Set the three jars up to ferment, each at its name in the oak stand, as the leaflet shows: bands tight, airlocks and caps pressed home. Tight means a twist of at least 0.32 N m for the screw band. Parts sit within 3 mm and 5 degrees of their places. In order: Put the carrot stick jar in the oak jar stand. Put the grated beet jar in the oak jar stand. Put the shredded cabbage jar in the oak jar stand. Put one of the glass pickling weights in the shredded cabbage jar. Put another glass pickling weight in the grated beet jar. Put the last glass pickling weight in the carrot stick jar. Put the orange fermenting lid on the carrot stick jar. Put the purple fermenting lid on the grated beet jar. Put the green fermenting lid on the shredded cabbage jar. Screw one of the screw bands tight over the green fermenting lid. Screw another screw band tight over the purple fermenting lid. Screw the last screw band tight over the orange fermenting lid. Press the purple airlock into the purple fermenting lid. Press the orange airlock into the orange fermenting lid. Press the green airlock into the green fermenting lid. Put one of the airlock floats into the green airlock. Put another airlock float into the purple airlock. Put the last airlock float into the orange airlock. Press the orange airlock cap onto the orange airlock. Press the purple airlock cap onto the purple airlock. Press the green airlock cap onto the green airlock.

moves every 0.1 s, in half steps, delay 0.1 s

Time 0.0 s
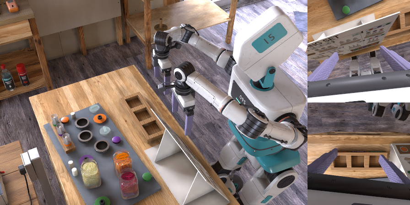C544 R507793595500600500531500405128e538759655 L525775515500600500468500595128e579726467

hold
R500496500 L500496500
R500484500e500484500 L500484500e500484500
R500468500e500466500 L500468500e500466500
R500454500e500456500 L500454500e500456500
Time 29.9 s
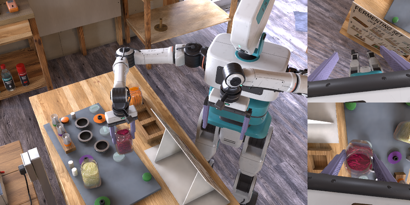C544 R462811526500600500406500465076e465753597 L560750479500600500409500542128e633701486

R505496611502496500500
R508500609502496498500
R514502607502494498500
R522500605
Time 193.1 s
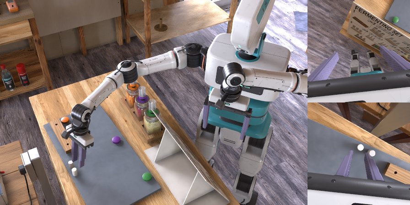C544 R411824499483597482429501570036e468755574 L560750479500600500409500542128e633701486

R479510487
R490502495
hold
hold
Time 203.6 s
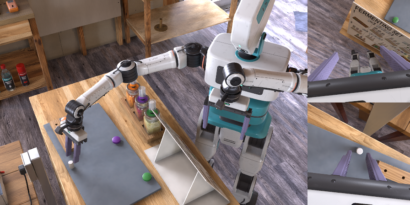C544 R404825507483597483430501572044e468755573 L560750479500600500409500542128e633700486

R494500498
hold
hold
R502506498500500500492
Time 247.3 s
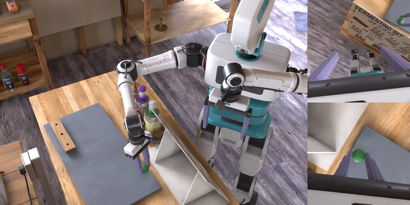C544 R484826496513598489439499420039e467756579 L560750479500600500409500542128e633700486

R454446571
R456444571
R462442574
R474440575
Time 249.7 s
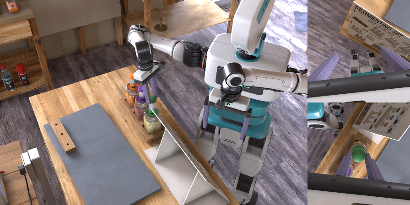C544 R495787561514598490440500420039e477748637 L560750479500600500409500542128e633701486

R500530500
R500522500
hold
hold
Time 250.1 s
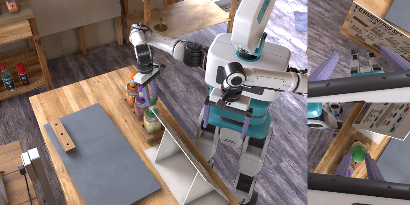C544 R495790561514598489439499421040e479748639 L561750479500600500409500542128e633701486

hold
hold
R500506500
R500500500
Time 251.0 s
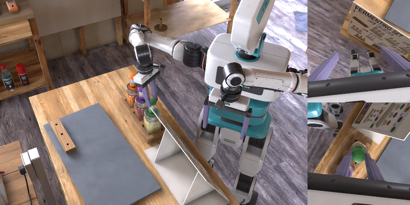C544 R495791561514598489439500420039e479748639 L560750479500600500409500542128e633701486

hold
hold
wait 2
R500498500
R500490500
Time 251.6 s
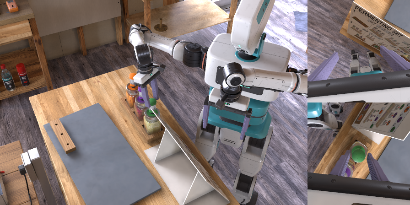C544 R495790561514598489439500420052e479748639 L560750479500600500409500542128e633701486

R500478500
R500466500
R494460504502500502500
R481460509506500506500
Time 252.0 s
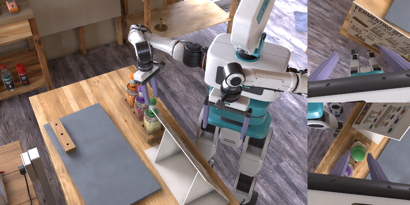C544 R495786561514598489439500420052e477748637 L560750479500600500409500542128e633701486

R461468514508500508500
R439480522508500508500
R426490530507500510540
R420496531507500510540e511492513
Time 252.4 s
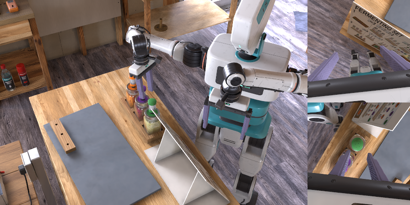C544 R487779564509599493439500420052e476747635 L560750479500600500409500542128e633701486

R422498529509500511540e511482517
R436498524507500510540e509478511
R457498517506500508536e506486506
R477500509
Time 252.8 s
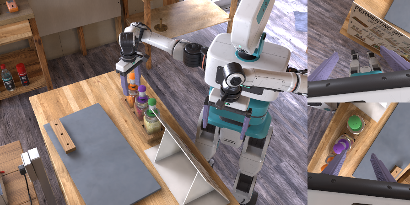C544 R471778570502600499440500420086e478744638 L560750479500600500409500542128e633701486

hold
R498500500
hold
hold
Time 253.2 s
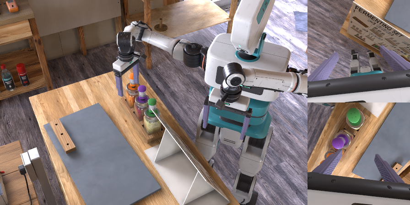C544 R468778571500600500439500420100e478743638 L560750479500600500409500542128e633701486

hold
hold
hold
hold
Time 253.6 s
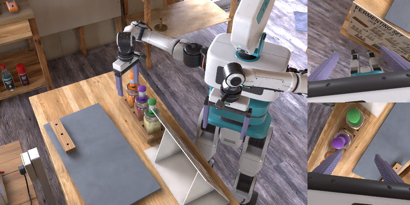C544 R468778571500600500439500420100e478743638 L560750479500600500409500542128e633701486

hold
hold
hold
hold
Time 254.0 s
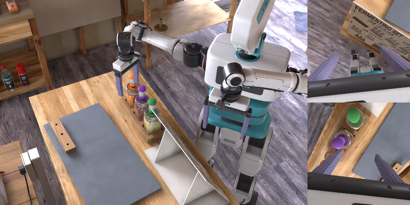C544 R468778571500600500439500420100e478743638 L560750479500600500409500542128e633701486

done
